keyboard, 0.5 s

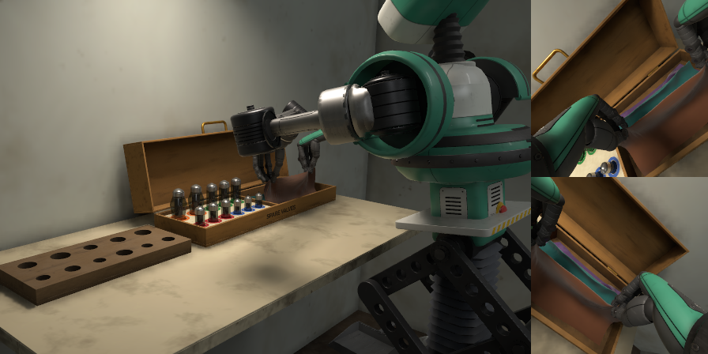R 144 325 1639, 0 100 -2, -85 1 53, 0, tips 15 38 125, 22 50 126, 4 50 125, -13 47 122, -28 49 109. L 22 325 1484, -1 100 0, 72 0 -70, 0, tips 17 -39 124, 22 -52 126, 5 -49 124, -13 -47 121, -28 -49 110. Base. Camera 1209, 0 21 98, 100 -2 0

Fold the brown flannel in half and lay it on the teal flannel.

R> a22 f21 w16 L> a20 f21 w17
